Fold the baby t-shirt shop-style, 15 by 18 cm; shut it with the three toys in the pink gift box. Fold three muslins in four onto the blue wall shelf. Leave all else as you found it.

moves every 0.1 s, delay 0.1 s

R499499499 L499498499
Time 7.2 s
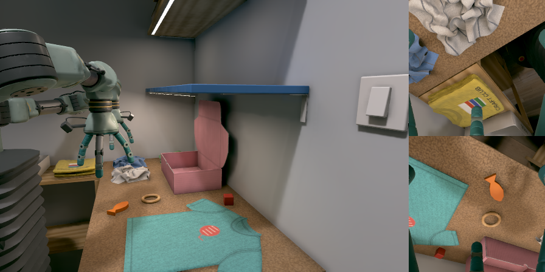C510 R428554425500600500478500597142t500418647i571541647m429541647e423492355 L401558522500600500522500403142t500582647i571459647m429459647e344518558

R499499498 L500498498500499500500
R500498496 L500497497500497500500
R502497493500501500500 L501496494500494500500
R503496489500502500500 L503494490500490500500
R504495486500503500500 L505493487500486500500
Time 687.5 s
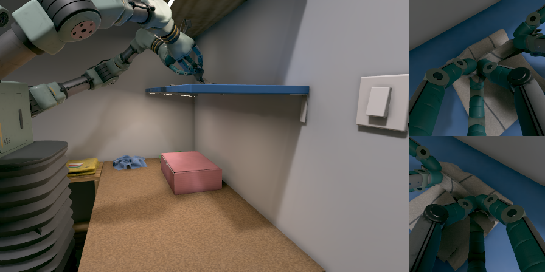C510 R492481486549554568555542428000t500493648i506502649m491505649e431463384 L486481506579554472497458409002t500508648i507496648m492495648e384483550

R484506498498500502500 L484506499501500503500
R484506498497500502500 L484506499501500503500
R484507498 L484507499501500503500
R484507497497500501500 L485508499501500503500
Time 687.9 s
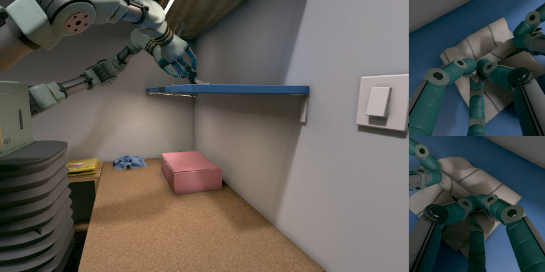C510 R486484486547558567554541426000t500493648i506502649m491505649e429460383 L480484506577558473499459409002t500508648i507496648m492495648e381483552

R485509496498500501500 L486509498
R486509496498500502500 L486509497501500502500
R487509496 L488509497
R489509496499500501500 L489509498501500502500
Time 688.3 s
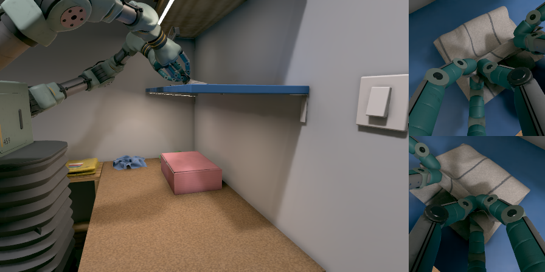C510 R480488486546560565553540425000t500493648i506502649m491505649e427458382 L474487506575560473500460408002t500508648i507496648m492495648e378484555

R491507497 L492507498
R494504497499500500500 L495505498
L497502499
hold
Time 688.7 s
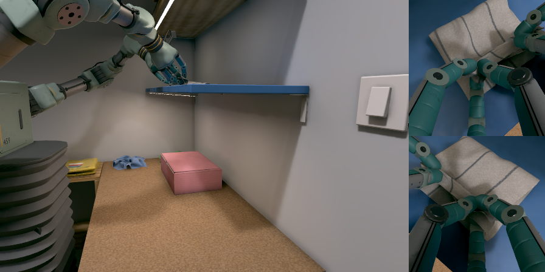C510 R478490485546561564553540425000t500493648i506502649m491505649e427457381 L472490505574562474500460408002t500508648i507496648m492495648e376485556

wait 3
L500498499
R499499499t500524484i470485475m533481474 Lt500475484i470517475m530517476
Rt500513491i482491486m521488485 L501498499t500485491i482510487m519511487
R500498499t500500497i499501496m505497495 L501498500t500500497i498501496m503502496
R500497499t500494499i506505498m498502498 L501497500t500505499i504497499m497499499
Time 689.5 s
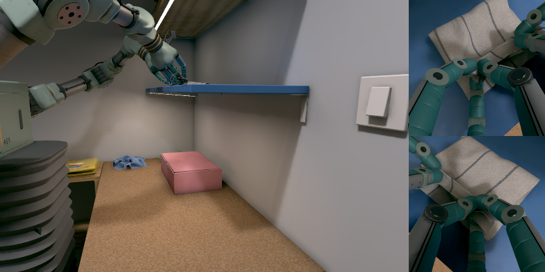C510 R478490486546561564553539425000t500493648i506502648m491505649e427457381 L472490505574562474500460408002t500509648i507496648m492495648e376485556

Ri505506499m499502498 Lt500505499i505497499m496498499
R499497499t500492500i508507500m495504499 L500496499t500507500i507495500m494496500
R498497498t500493500i507505500m494504499 L499496498t500507500i507496500m493496500
R498496498t500494500i506503500m494503500 L498496499i505497500m495497500
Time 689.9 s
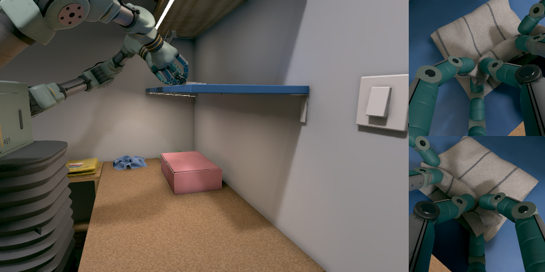C510 R478490486546561564553539425010t500486647i511507646m489506646e427457381 L472490506574562474500460408012t500514646i512493647m488494647e377485556

R498496497t500494500i505503500m494503500 L498496499t500505500i505497500m495497500
R499496496t500496500 L497496500i503498500
R497497494t500496500i504502500m496503500 L496496500t500504500i504498500m496497500
R495497492 L492497501500499500500
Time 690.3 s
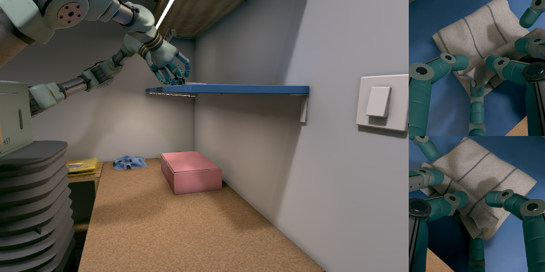C510 R478489485546561564553539425025t500479647i518510646m482510646e427457381 L472489506574562474500461408026t500521646i518490647m482490646e376485556

R491497490t500497500i503502500m497502500 L488497501t500503500i503498500m497498500
R488497488500501500500 L483497501500498500500
R485498487500502500500 L481497500i501499500
R484498488501502500500 L481497498500498499500
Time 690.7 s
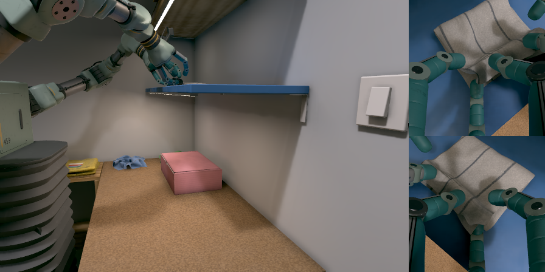C510 R475488482546561564553539425033t500475647i521512646m479512646e425455377 L468488507575562475501460408033t500524646i521488647m479488646e373485558

R485498490501502500500 L483497497500498498500
R485497491502503499500 L484497496500497498500
R485496492502503498500 L484496496499497498500
R485495492503503498500 L484496496499497497500
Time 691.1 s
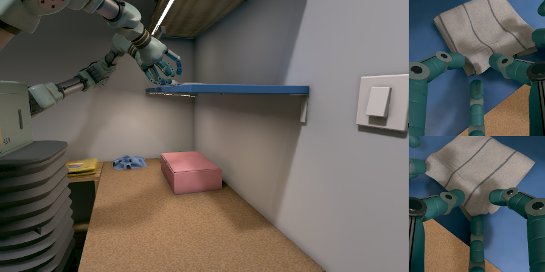C510 R470488479548560563550540423034t500475647i521513646m478513646e422452373 L462488507577560477503460408034t500525646i522488647m478487647e369485560

R485494493503503498500e490490494 L485494496499497496500
R486493494503503498500e489490496 L486493495499498496500
R487491495503502497500 L487490495499498496500
R488490495503502497500 L488489495499498497500
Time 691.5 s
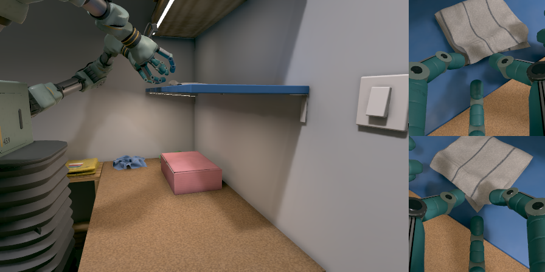C510 R465486476553556564548542423034t500475647i521513646m478513646e418448370 L457486506580556479505459409034t500525646i522488647m478487647e365485562

R490488495503503497500 L490488495499497496500
R491488496503503498500 L491488495499497496500
R492489497502502498500 L493489496500498497500
R494492498 L495491497500499498500
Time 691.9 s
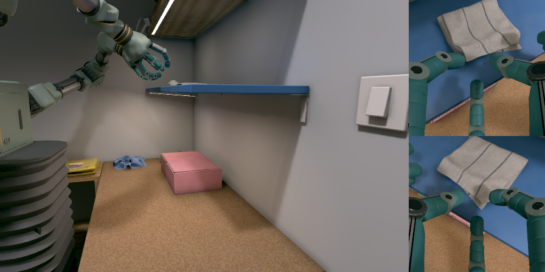C510 R461482475557552564547543423034t500475647i521513646m478513646e414445368 L453482505583552481506457410034t500525646i522488647m478487647e363484562

R497495498501500499500 L497495497
hold
R499498498 L499498498
hold
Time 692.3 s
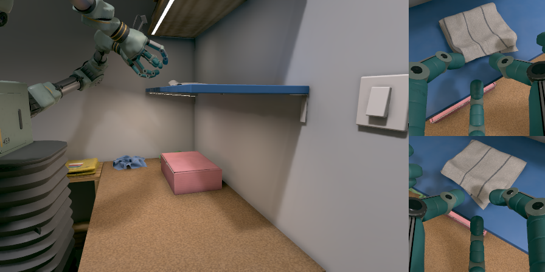C510 R460480475558550564548543423034t500475647i521513646m478513646e413444368 L452480504585550482506457410034t500525646i522488647m478487647e363483562

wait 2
R499499499
R500499499
hold
R500499499
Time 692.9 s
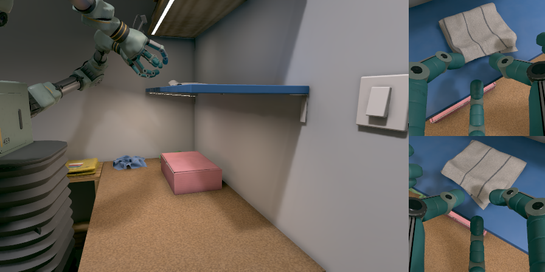C510 R460480475558550564548543423034t500475647i521513646m478513646e413444368 L452480504585550482506457410034t500525646i522488647m478487647e363483562

hold
hold
hold
B498498505
B491493519
